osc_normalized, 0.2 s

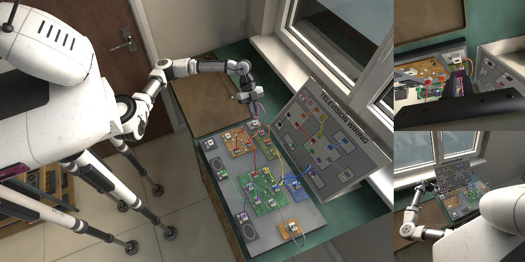R 775 -34 97, -1 -64 -77, 100 -1 0, 14. Base. Camera 377 -591 1006, 11 54 -83, 93 -36 -11

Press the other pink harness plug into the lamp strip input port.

[0.002, 0.000, -0.081, 0.021, 0.010, -0.002, 1.00, 0.000, 0.000, 0.000]
